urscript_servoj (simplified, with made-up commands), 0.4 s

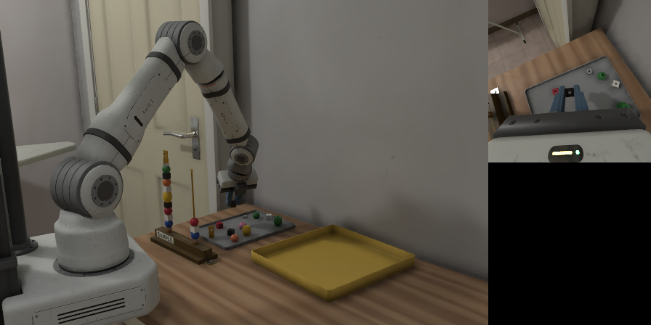R joints -24 42 107 70 30 60, 553 334 91, 9 55 -83, 99 -15 0, 16. Torso joints 511. Base. Camera -159 -1109 614, 45 86 -24, 88 -47 -3
servoj([-0.4185, 0.7320, 1.8686, 1.2298, 0.5208, 1.0494])
rq_move(217)
set_torso([0.511])
set_base([0.000, 0.000, 0.0000])

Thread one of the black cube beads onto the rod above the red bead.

servoj([-0.3306, 0.5132, 2.0381, 1.0627, 0.6366, 1.0528])
rq_move(224)
set_base([0.000, 0.000, 0.0001])
